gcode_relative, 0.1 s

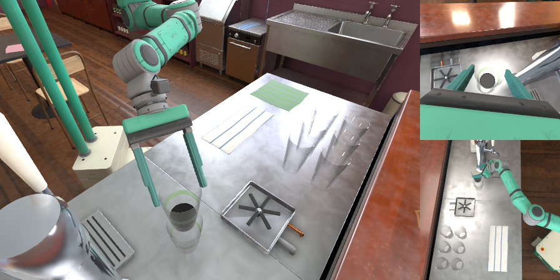R 275 -918 253, 28 -65 -71, -92 -39 0, 90. Camera 312 -1194 641, 6 74 -67, 100 -7 2

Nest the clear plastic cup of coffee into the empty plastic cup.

G91 G1 X0.0 Y0.3 Z-3.3 A0.0 B0.0 C0.0 S88.2
